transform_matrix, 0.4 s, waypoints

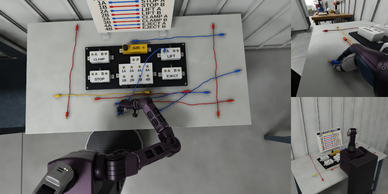R 305 -143 862, -52 41 -75, 62 79 0, 2, tips 14 29 105, 13 52 106, 6 36 62, -9 34 55, -18 33 50. Base. Camera 255 -300 2113, 11 0 -99, -4 -100 -1
matrix: -0.591 0.615 -0.521 0.305 0.459 0.788 0.410 -0.143 0.663 0.003 -0.748 0.862; gripper: 0.002; thumb: 0.014 0.029 0.105; index: 0.013 0.052 0.106; middle: 0.006 0.036 0.062; ring: -0.009 0.034 0.055; little: -0.018 0.033 0.050
base: 0.000 0.000 0.000

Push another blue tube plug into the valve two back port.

matrix: -0.590 0.614 -0.524 0.305 0.459 0.790 0.407 -0.143 0.664 -0.001 -0.748 0.860; gripper: 0.000; thumb: 0.014 0.049 0.098; index: 0.016 0.031 0.098; middle: 0.006 0.036 0.057; ring: -0.009 0.034 0.051; little: -0.017 0.033 0.047
